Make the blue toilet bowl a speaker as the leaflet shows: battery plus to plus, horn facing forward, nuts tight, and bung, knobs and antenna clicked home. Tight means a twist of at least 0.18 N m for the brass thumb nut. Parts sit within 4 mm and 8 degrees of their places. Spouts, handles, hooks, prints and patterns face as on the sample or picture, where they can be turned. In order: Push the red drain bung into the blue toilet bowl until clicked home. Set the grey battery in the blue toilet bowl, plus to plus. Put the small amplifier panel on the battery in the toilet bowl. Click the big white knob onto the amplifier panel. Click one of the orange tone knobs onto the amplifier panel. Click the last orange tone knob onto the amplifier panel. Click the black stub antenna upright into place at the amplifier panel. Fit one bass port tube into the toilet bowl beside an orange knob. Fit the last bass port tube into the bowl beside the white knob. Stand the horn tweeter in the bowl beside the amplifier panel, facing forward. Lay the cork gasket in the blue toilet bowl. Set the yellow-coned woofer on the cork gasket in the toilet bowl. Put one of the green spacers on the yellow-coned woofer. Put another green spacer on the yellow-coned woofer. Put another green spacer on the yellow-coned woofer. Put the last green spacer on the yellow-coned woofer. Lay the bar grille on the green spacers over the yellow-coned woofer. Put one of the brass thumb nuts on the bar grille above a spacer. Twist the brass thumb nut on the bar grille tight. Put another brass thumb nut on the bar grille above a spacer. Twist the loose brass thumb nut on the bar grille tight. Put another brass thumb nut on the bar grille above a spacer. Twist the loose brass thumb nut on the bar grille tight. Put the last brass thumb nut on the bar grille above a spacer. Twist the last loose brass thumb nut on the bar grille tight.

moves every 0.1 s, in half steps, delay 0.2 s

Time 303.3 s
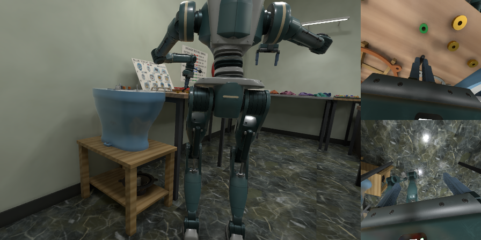C510 R636458561501600500600499491110e684435512 L507502612492600503459500409008e458453557

L498494500484498465500
L498494500484498465500
L498492500484500465500
L498492500484500465500
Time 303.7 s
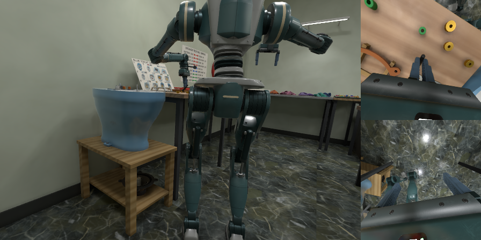C510 R636458561501600500600499491110e684435512 L506500612518598492460500408008e455454554

L498490500484500467500
L496488500486500467500
L496488500486500467500
L496488500486500467500
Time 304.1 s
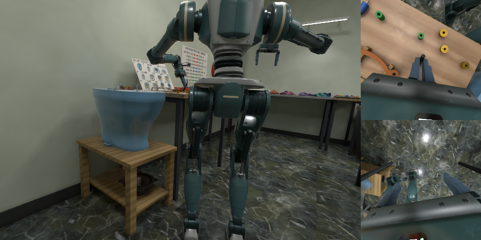C510 R636458561501600500600499491110e684435512 L505497612546587480460500409008e454455553

L498488500486500469500
L498490500490500475500
L498494500493500484500
L498498500497500492500
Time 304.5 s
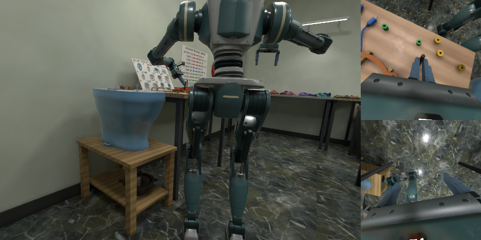C510 R636458561501600500600499491110e684435512 L505495612562573473460500408008e456457553

L500498500
hold
hold
hold
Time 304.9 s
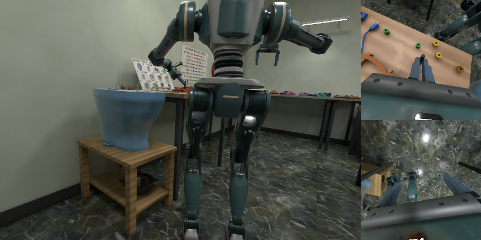C510 R636458561501600500600499491110e684435512 L505494612566569471460501408008e457457554

L496508502494500494500
L494512504489500487500
L496510504491500489500
hold
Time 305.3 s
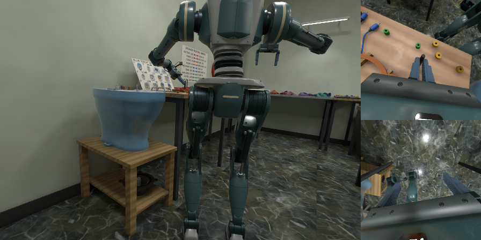C510 R636458561501600500600499491110e684435512 L504496612569565469460499408008e459457555

hold
hold
hold
L500504500
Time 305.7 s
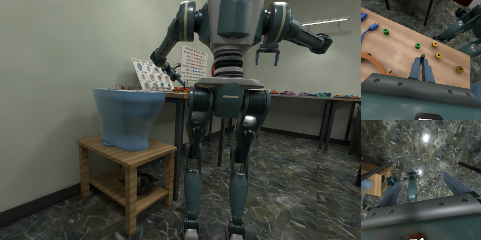C510 R636458561501600500600499491110e684435512 L504496613570563468460498409008e460457556

L500506500
L500508500
L500510502
L500510500
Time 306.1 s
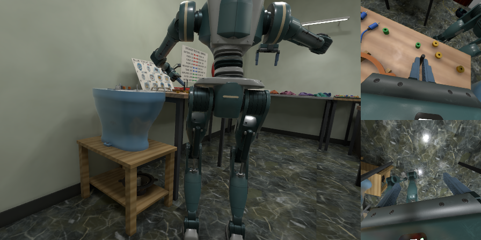C510 R636458561501600500600499491110e684435512 L504497613570563468460498408008e460457556

L500508500
L500508500
L500500500
hold
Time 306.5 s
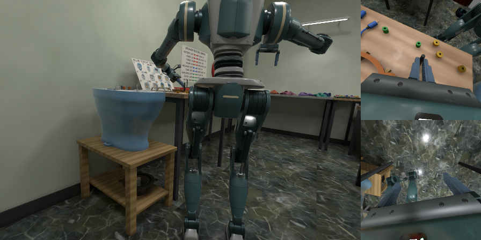C510 R636458561501600500600499491110e684435512 L504498613571563468460498409008e461458556

hold
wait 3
L500500500500500500528
hold
hold
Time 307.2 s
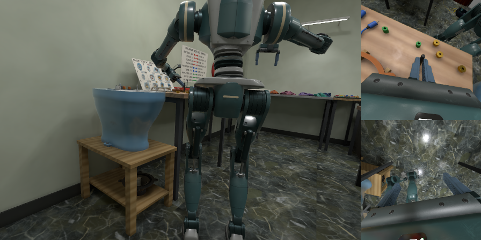C510 R636458561501600500600499491110e684435512 L504498613570563468460498408008e461458556

hold
hold
hold
hold
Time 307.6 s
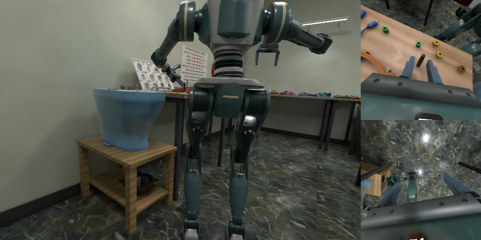C510 R636458561501600500600499491110e684435512 L504498613570563468460498408036e461458556

hold
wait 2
L498498500
L498486500504500506500
L498472502507500512500
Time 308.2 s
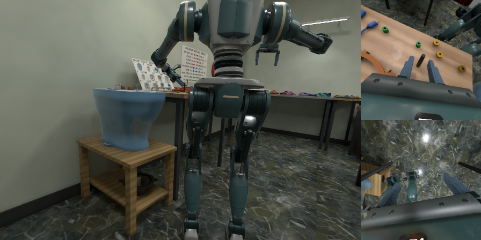C510 R636458561501600500600499491110e684435512 L504498613570563468460498409036e460458556

L502466500509498519500
L504466498509494521500
L504478500509486521500
L502490502507480520500
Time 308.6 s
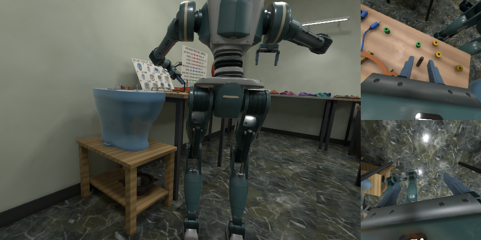C510 R636458561501600500600499491110e684435512 L504493613564572472461499408036e456455554

L502496504507476520500
L502496504507474520500
L500496502505474522500
L500496502504474524500
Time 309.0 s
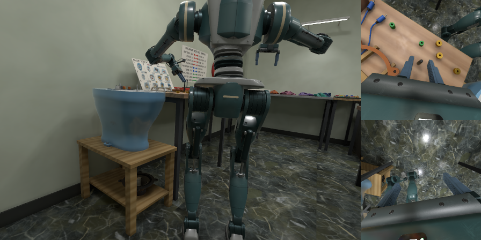C510 R636458561501600500600499491110e684435512 L504490613555582485476499403036e451455550

L500496502504474524500
L500496502503474522500
L498496500501474522500
L498496500498474524500
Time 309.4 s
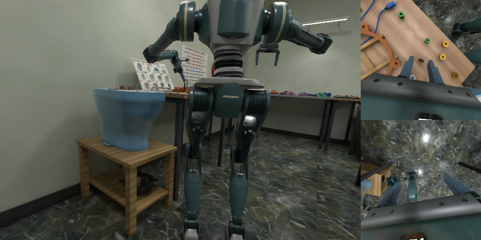C510 R636458561501600500600499491110e684435512 L504489613541591498495500400036e449453549

L500496500498474524500
L502496498496476524500
L500496496494476524500
L500494496494474524500
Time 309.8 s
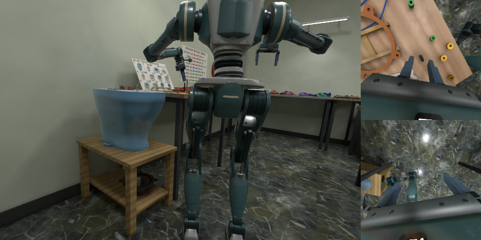C510 R636458561501600500600499491110e684435512 L504489613524597504515500401036e450452552

L500494496495476522500
L500496496495478520500
L500496498495482516500
L500498498495488510500
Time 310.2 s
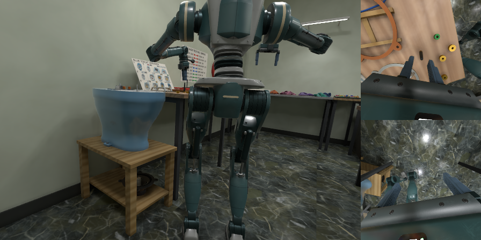C510 R636458561501600500600499491110e684435512 L504487612507600502533500406036e455450556

L500498498498494506500
L500500500
hold
hold
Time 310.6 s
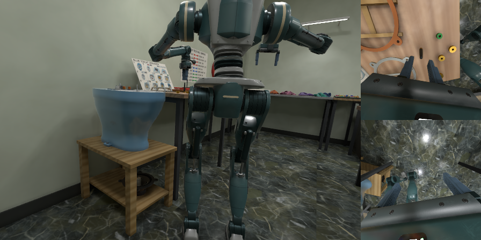C510 R636458561501600500600499491110e684435512 L504487612500600500540500409036e456450558

hold
L502518500
L502536500498500498490
L502550498
L500556498500500500500
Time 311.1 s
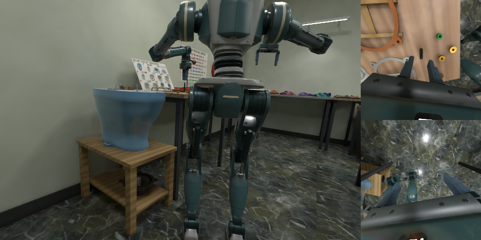C510 R636458561501600500600499491110e684435512 L505491612500600500540500408031e457452557

L500558500
L500554500
L500544500
L500532500
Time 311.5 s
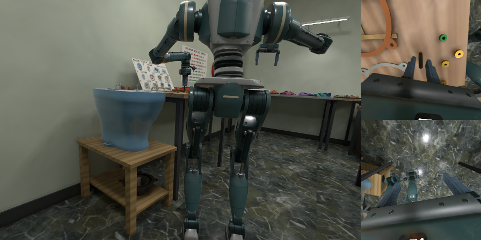C510 R636458561501600500600499491110e684435512 L505501612500600500540499408026e457456555

L500514500
L500504500
hold
hold
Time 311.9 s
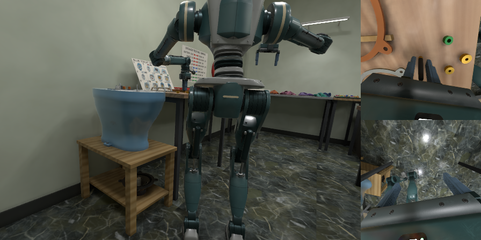C510 R636458561501600500600499491110e684435512 L505507612500600500540500408026e458457554

L500500500500500500474
hold
hold
hold
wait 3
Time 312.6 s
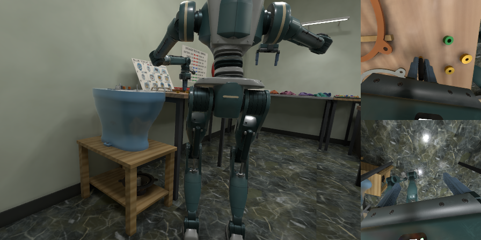C510 R636458561501600500600499491110e684435512 L505507612500600500540500408011e458457554

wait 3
L500480500500498500500
L498458500500494500500
L488432497500486500500e484472505
L476416492500478500500
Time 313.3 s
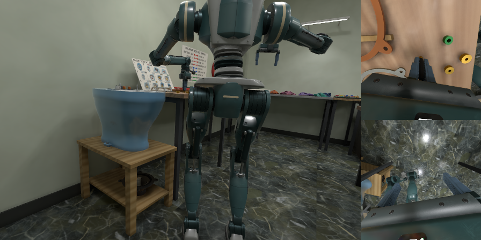C510 R636458561501600500600499491110e684435512 L505504612500600500541500409011e457456555

L455414483500474500500
L433426476500472500500e443454476
L416444468500472500500e431452459
L406462464498472500500e433462448
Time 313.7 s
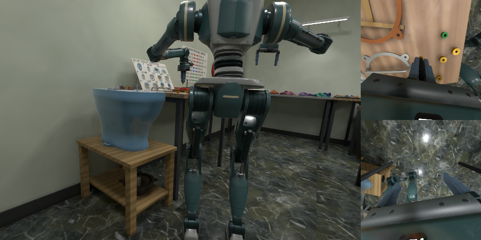C510 R636458561501600500600499491110e684435512 L497487610500600501556500417011e449448552

L400480463498472500500
L398492463500472500500
L396498461500474500500
L396500461498476500500
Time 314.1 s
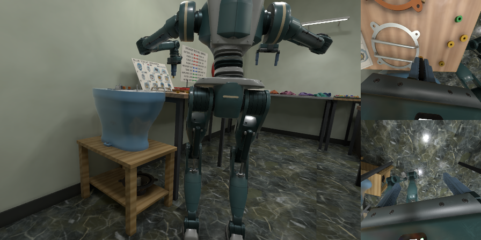C510 R636458561501600500600499491110e684435512 L477480602501600500572500431011e434440539

L396500461498478500500
L396500463500478500500
L396500461500476502500
L396502461500476502500
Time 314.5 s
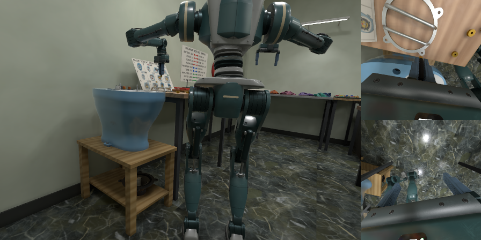C510 R636458561501600500600499491110e684435512 L455480594501600500583499445011e425431523

L396502461500476500500
L396500461500476500500
L396502461500476500500
L396506461500474500500
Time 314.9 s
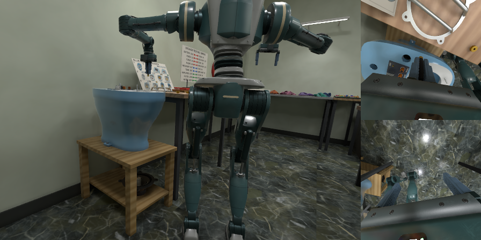C510 R636458561501600500600499491110e684435512 L432480585500600500592500461011e421418510

L396510463500474500500
L402516464500474502500
L424526471500478502500
L447534479500484500500
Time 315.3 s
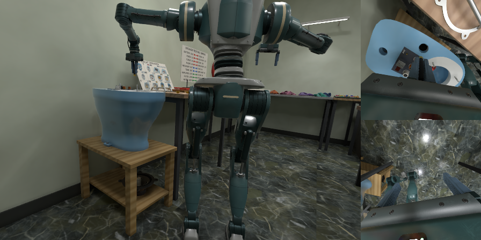C510 R636458561501600500600499491110e684435512 L410481577501600501598499479011e421411504

L475540490498492500500
L494540498
L502536500
L500530500
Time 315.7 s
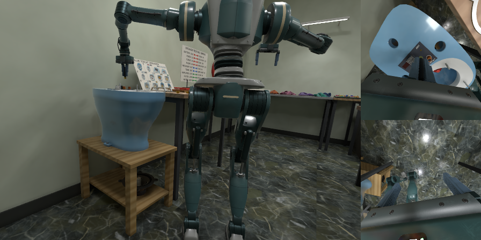C510 R636458561501600500600499491110e684435512 L400489574501600500599499489011e421413505

L500520500
hold
hold
hold
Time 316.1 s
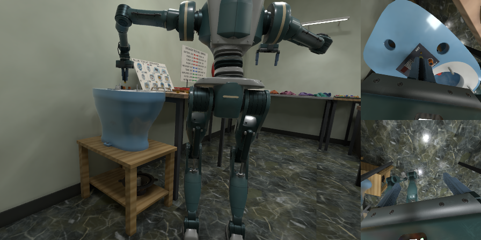C510 R636458561501600500600499491110e684435512 L400494574500600500599500488011e421414506

hold
hold
hold
L500498500
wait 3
L500512500
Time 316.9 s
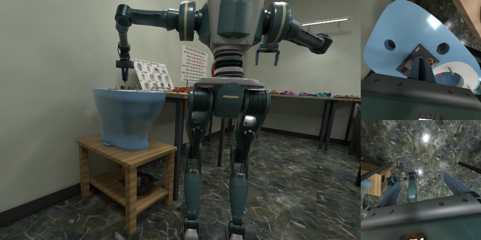C510 R636458561501600500600499491110e684435512 L400494574500600500599500488011e421414506

L502522502
L502528502
L502526502502500500500
L500516502
L500506500
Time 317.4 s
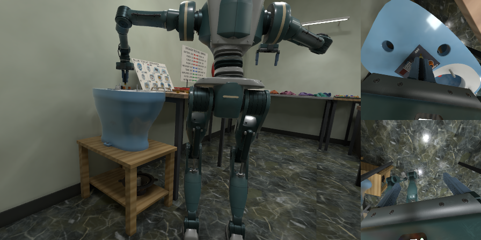C510 R636458561501600500600499491110e684435512 L400498574500600500599500489011e421416508

hold
hold
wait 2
L500504500
L500508500
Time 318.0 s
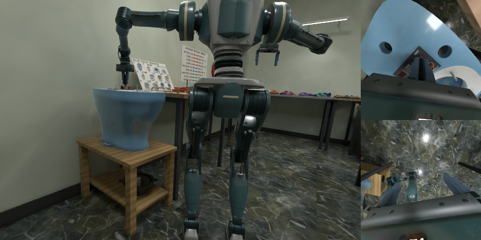C510 R636458561501600500600499491110e684435512 L400500574500600501599500488011e421416508

L500510500
L500508500
L500508500
L500508500
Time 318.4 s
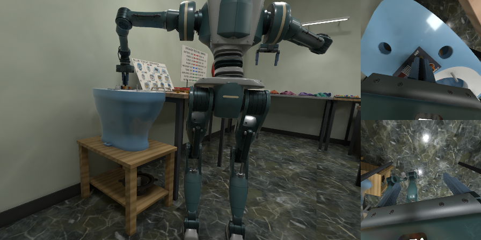C510 R636458561501600500600499491110e684435512 L400501574500600501599500488011e421417508

L500508500
L500508500
L500508500
L500506500
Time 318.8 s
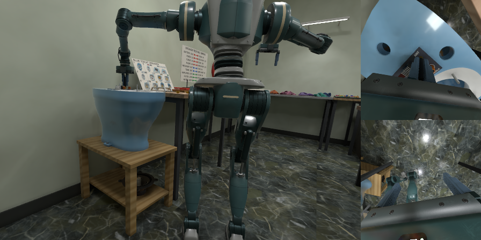C510 R636458561501600500600499491110e684435512 L400503574500600501599500489011e421418509

L500500500
hold
hold
hold
hold
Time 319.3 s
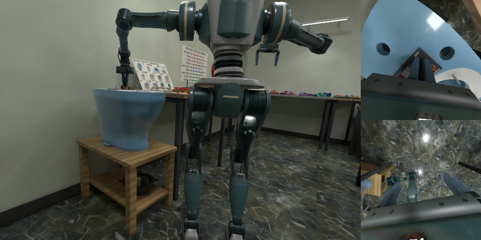C510 R636458561501600500600499491110e684435512 L400503574500600501599500488011e421418509

hold
L500508500
L500514500
L500522500
L500528500
L500530500
hold
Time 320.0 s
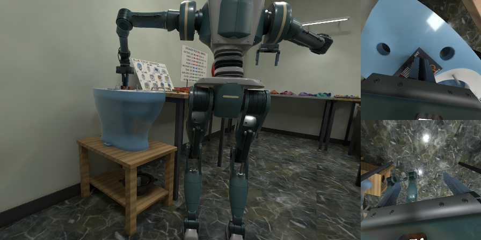C510 R636458561500600500600500491110e684435512 L400503574500600501599500489011e421418509

hold
L500516500
L500504500
L500502500
hold
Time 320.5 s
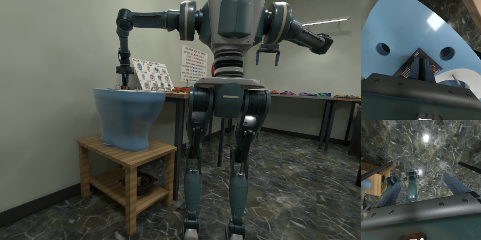C510 R636459561501600500600499491110e684435512 L400504574500600501599500489011e421418509

hold
hold
L500502500500500498513
hold
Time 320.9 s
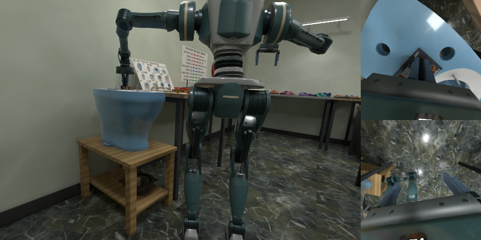C510 R636458561501600500600499491110e684435513 L400504574500600501599500489011e421418509

L500500500
hold
hold
hold
L500482500
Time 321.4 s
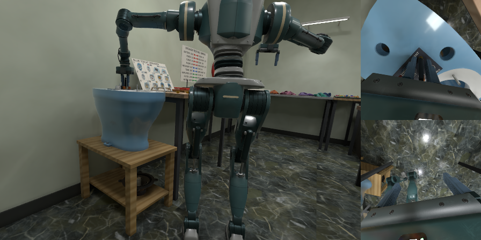C510 R636458561501600500600499491110e684435512 L400504574501600501599499489024e421418509

L500462500
L500436500
L500420500
L504422502498498500500
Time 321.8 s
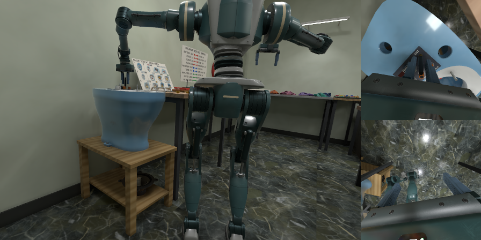C510 R636458561501600500600499491110e684435512 L400496574501600501599499489024e421415507

L512436507498498500540
L537454522500496500540
L564466536500494500540
L583480546500494500537
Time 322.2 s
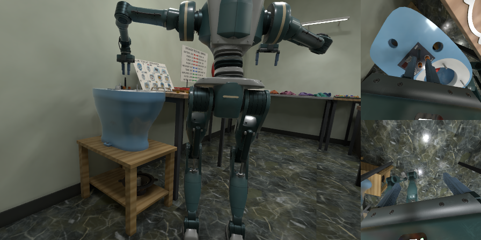C510 R636458561501600500600499491110e684435512 L404482576501600501600500491034e421411505

L589488550500494500500
L593494552500494500500
L593498552500494500500
L593500552500494500500
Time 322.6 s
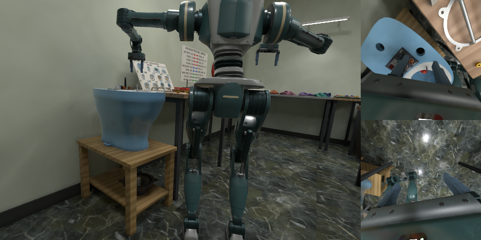C510 R636458561501600500600499491110e684435512 L423478587500600501600500495070e421420511

L593500552500494500500
L595500552500494500500
L595500552500494500500
L595500552500494500500
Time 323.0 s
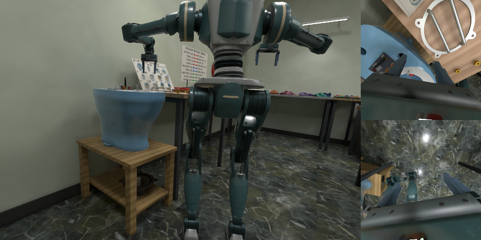C510 R636458561501600500600499491110e684435513 L443478598500600501600500500071e426434525

L593500552500494500500
L593500552500496500500
L593500550500496500500e554516570
L591500548500494500500e552500566
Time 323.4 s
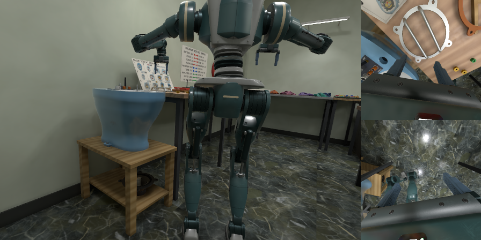C510 R636458561501600500600499491110e684435513 L463478609500600500600500504071e437443542

L581500545500494500500e550496557
L564500536e543498543
L543502523500498500500
L521500511
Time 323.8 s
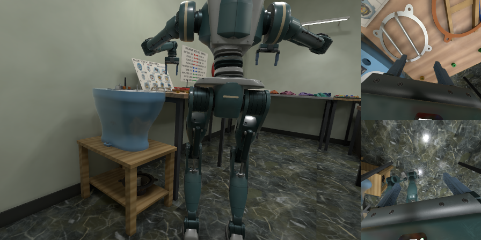C510 R636458561501600500600499491110e684435512 L481478618500600500600500508071e448443554

hold
hold
hold
hold
hold
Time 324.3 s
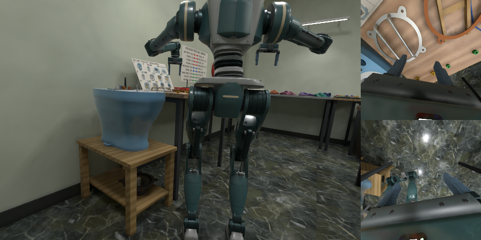C510 R636458561501600500600499491110e684434512 L483478620500600500600500508071e450443556

B504498499
B511495498
L502502502 B519491496
B526487494
B532483493
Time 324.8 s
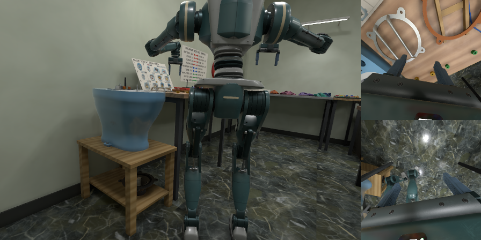C510 R638458563501600500600499491110e687434516 L485478623500600500600500508071e453443560

B539480491
B545477490
B551474489
B555472488
